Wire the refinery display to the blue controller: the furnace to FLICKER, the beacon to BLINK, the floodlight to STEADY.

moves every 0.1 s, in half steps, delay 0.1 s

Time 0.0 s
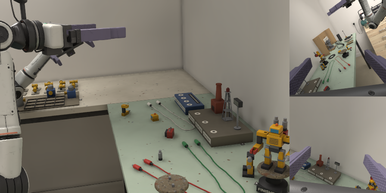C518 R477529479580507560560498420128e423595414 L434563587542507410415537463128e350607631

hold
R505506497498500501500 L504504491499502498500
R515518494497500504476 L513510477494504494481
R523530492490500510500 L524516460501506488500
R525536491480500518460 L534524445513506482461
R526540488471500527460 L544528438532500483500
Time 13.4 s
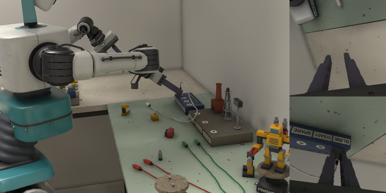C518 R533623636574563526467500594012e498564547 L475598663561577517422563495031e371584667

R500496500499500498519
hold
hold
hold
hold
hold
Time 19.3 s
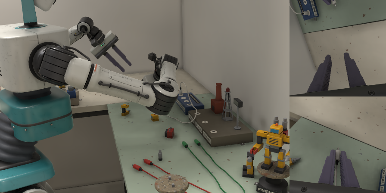C518 R497624628469572563589498546012e508586513 L475598663561577517422563495031e371584667

R485420451488470470500
R478422443487462464500
R479426436488460461500
R483430432488458461500
R490432426486456462500
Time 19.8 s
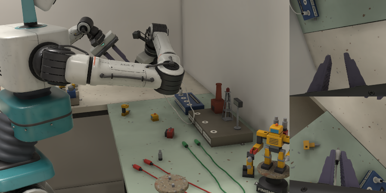C518 R493600611478587545562477575012e514566510 L475598663561577517422563495031e371584667

R497438420487456464500
R506442415490458465500
R517448409490458465500
R528454405491458466500
R538462402492460468500
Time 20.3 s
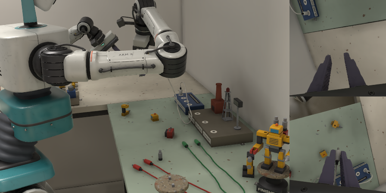C518 R496585587496595531519470594012e516553501 L475598663561577517422563495031e371584667

R544470401493460470500e498478424
R550476400493462470500e491472407
R558482401495464469500
R562488405497464470500
R567498409497466470500
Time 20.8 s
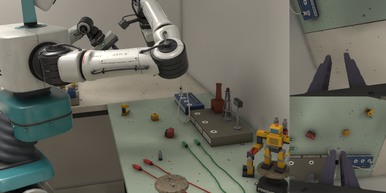C518 R510578560514595529476475594012e512549475 L475598663561577517422563495031e371584667

R571510421499468469500
R572520436499470469500
R570534457501474468500
R566550480502478467500
R566566505504482466500
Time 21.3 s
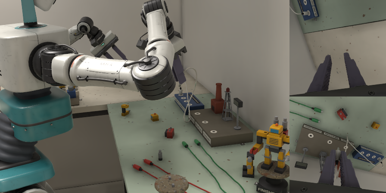C518 R528584545531589535448485584012e503553454 L475598663561577517422563495031e371584667

R565580524506488465500
R558586537508494468500
R548584542507500471500
R537576539508506477500
R527564529509510484500
